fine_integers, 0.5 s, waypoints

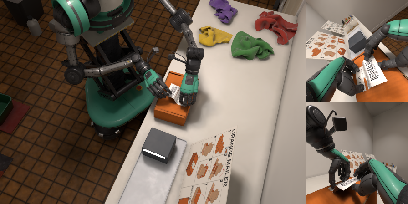R 557 -47 919, 84 23 -49, 53 -54 65, 18, tips 14 29 124, 21 62 125, 4 62 125, -12 63 121, -28 64 109. L 618 -2 893, 3 1 -100, -57 82 -1, 40, tips 15 -19 125, 21 -73 126, 4 -75 125, -13 -76 122, -28 -77 109. Base. Camera 1106 -621 2073, -40 35 -84, 65 76 0
55677,-4735,91902,21098,13205,13903,1812,1423,2878,12439,2074,6183,12537,391,6196,12515,-1249,6281,12109,-2762,6433,10921,61836,-208,89274,-9248,29661,63,3989,1466,-1892,12515,2117,-7308,12556,365,-7454,12533,-1266,-7585,12206,-2758,-7701,10896,0,0,0

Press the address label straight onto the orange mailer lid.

56479,-5492,92539,21114,13216,13903,2096,1708,2525,12530,2067,6163,12537,394,6183,12518,-1247,6292,12107,-2757,6420,10918,61848,-79,88337,-9299,29735,306,4245,1568,-1991,12413,2117,-7908,12556,367,-7594,12583,-1268,-7568,12203,-2761,-7684,10897,2,2,1
